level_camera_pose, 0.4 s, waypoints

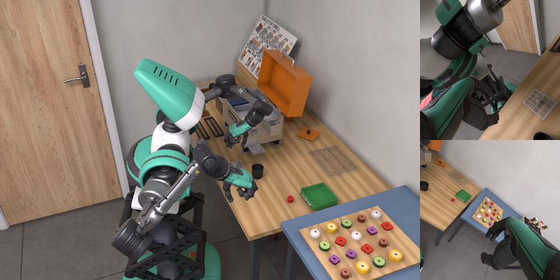R 57 867 908, 0 100 0, 95 0 30, 34, tips 15 22 125, 24 71 125, 7 71 125, -10 40 66, -21 39 59. L 79 1045 1424, -1 100 1, 100 1 -1, 35, tips 15 -22 124, 24 -72 126, 6 -72 125, -10 -40 66, -22 -39 60. Base. Camera 1265, -2 58 81, 100 4 0
R514717477500600500595500530034t500500500i500500500m500500500r500500500l500500500 L520761606499600501600501499035t500500500i500500500m500500500r500500500l500500500 B500500500

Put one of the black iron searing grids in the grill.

R514716477500600500595500530034m500501500 L520761606499600500600501499035l500500499 B476589549
